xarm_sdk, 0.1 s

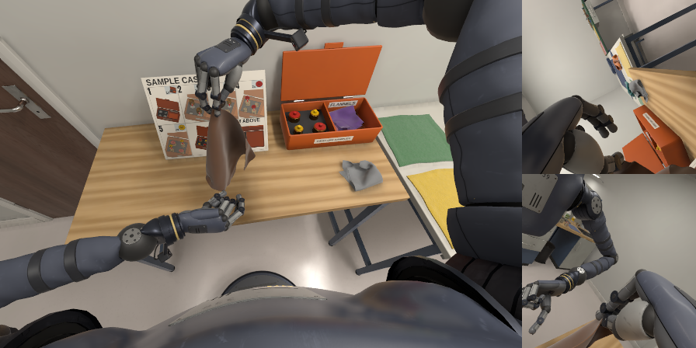R 473 40 1232, -30 36 -88, -56 68 47, 0, tips 14 43 124, 24 45 124, 6 51 126, -10 43 56, -22 42 50. L 357 39 1040, 83 -50 -26, 52 86 0, 28, tips 15 -26 124, 23 -68 126, 6 -69 125, -10 -40 67, -21 -39 60. Base. Head -8 58. Camera 119 -9 1525, 52 -7 -85, -14 -99 0
right.set_servo_cartesian([472.9, 40.3, 1232.3, 152.0, 0.0, -140.6])
right.set_gripper_position(0)
right.move_thumb(14.1, 43.2, 124.3)
right.move_index(23.7, 44.9, 123.8)
right.move_middle(5.6, 51.1, 125.7)
right.move_ring(-10.1, 42.6, 55.8)
right.move_little(-21.8, 41.8, 50.5)
left.set_servo_cartesian([357.1, 39.2, 1040.0, 179.7, 75.0, 148.5])
left.set_gripper_position(244)
left.move_thumb(15.3, -25.8, 124.3)
left.move_index(23.5, -68.2, 125.7)
left.move_middle(6.3, -68.5, 125.4)
left.move_ring(-9.9, -40.3, 66.6)
left.move_little(-20.9, -39.3, 59.9)
base.move(0.0, 0.0, 0.0)
head.move(-7.9, 58.1)

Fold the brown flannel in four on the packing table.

right.set_servo_cartesian([470.9, 40.5, 1232.2, 152.0, 0.0, -138.1])
right.set_gripper_position(3)
right.move_thumb(21.1, 84.2, 98.7)
right.move_index(16.5, 28.7, 114.7)
right.move_middle(3.9, 28.9, 111.6)
right.move_ring(-10.2, 42.6, 55.8)
right.move_little(-21.3, 41.5, 51.1)
left.set_servo_cartesian([357.0, 38.1, 1040.8, 179.9, 74.9, 147.7])
left.set_gripper_position(242)
left.move_thumb(15.4, -25.6, 124.3)
left.move_index(24.2, -68.4, 125.9)
left.move_middle(6.3, -68.2, 125.7)
left.move_little(-21.2, -39.0, 59.5)
